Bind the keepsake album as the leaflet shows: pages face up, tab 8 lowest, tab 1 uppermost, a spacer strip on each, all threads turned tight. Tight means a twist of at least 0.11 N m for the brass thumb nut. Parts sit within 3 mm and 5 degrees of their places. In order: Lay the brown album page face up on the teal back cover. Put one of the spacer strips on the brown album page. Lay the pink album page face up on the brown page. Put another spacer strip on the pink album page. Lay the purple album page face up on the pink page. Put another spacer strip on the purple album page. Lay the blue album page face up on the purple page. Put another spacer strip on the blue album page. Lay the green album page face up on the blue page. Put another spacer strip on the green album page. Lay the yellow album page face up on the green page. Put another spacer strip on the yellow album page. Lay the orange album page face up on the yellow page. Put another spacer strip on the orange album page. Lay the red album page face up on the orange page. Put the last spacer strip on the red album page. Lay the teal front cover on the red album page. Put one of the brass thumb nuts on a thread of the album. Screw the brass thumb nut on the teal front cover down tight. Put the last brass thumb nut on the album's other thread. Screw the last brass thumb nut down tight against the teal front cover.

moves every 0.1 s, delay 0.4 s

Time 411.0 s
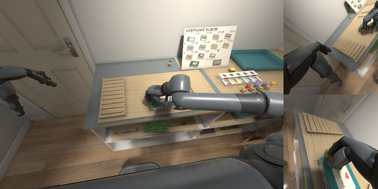C552 R514627336497600500424498565013t517531623i525562624m506559624r486542557e617564285 L417570301500600500480500402096t517513622i529394623m506393625r482393621e399516191 E492552

Rt501505499i500498500m500498500
Rt500499500i500499500m500499500
Ri500501500m500501500
Rt500499500i500502500m500502500
Rt500498500i500503500m500503500
Rt500498500i500503500m500503500
Rt500496500i500503500m500504500
Rt500498500m500506500r500499503
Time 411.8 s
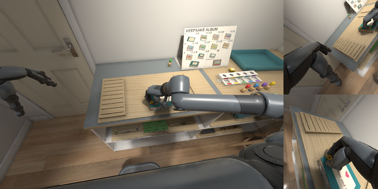C552 R514627336498600500425498566016t517529623i525563624m506560624r486542557e617566285 L417570301500600500480500402096t517513622i529394623m506393625r482393621e399516191 E492552

Ri500502500m500506500r500499505
Rt500499500r500499505
R500499500500499500500i500502500r500499506
R500499500500497500500r500499505
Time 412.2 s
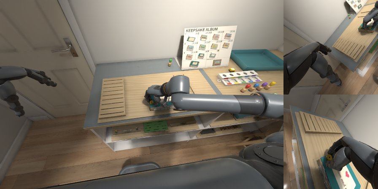C552 R514628336498600500425498566023t517526623i525567624m506564624r486542557e617566285 L417570301500600500480500402096t517513622i529394623m506393625r482393621e399516191 E492552

R500499500500492500500
R500499500500486500500r500500502
R500500500500477500500
R501500500500469500500
